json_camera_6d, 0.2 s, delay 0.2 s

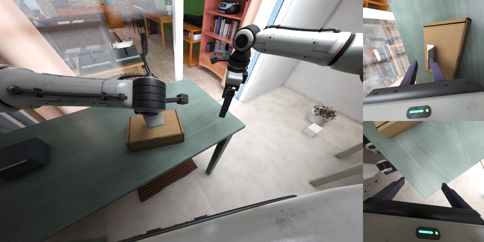R 194 -76 556, 0 66 75, 30 -71 63, 127. L -124 -45 483, -25 1 97, 26 96 6, 40. Base. Head -12 49. Camera 1298, 0 -66 -75
{"right": {"position": [0.194, -0.076, 0.556], "rotation": [-0.954, -0.227, 0.198, 0.301, -0.713, 0.633], "gripper": 0.127}, "left": {"position": [-0.124, -0.045, 0.483], "rotation": [0.933, -0.268, 0.239, 0.263, 0.963, 0.057], "gripper": 0.040}, "base": [0.000, 0.000, 0.000], "head": [-0.209, 0.849]}

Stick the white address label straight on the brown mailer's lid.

{"right": {"position": [0.194, -0.076, 0.556], "rotation": [-0.954, -0.226, 0.199, 0.301, -0.714, 0.632], "gripper": 0.127}, "left": {"position": [-0.171, -0.024, 0.410], "rotation": [0.932, -0.271, 0.241, 0.298, 0.951, -0.086], "gripper": 0.080}, "base": [0.000, 0.000, 0.000], "head": [-0.211, 0.849]}
